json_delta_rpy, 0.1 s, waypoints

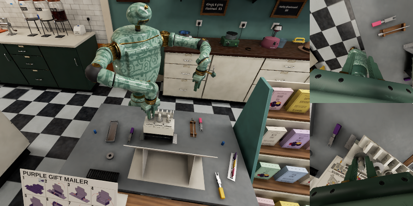R 474 -203 184, 0 0 -100, -5 100 0, 21. L 491 199 237, 0 -1 -100, 25 -97 0, 34. Base. Camera 1007 -582 858, -60 46 -66, 61 80 1

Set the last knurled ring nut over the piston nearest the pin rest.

{"right": {"position": {"x": -0.5, "y": -0.1, "z": -7.5}, "rotation": {"roll": 0.0, "pitch": 0.0, "yaw": -17.0}}, "left": {"rotation": {"roll": -0.4, "pitch": -0.2, "yaw": 0.3}}, "base": {"forward": -0.3, "left": 0.0, "turn_left": 0.0}}
